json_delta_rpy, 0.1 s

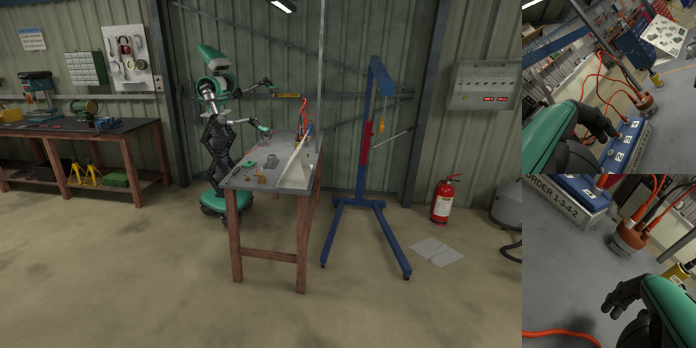R 441 -20 874, 14 3 -99, 99 8 14, 41, tips 15 19 124, 24 74 125, 6 74 125, -10 40 66, -22 39 59. L 421 395 1174, 25 -26 -93, -66 66 -37, 46, tips 15 -16 124, 24 -78 126, 7 -77 126, -10 -40 66, -21 -39 59. Base. Camera 1058 -2371 1574, -26 88 -39, 96 26 -4

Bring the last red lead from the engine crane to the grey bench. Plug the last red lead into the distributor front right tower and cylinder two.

{"right": {"position": {"x": 1.5, "y": -9.0, "z": 10.5}, "rotation": {"roll": -0.2, "pitch": -0.1, "yaw": -0.8}, "grip": 0.43}}
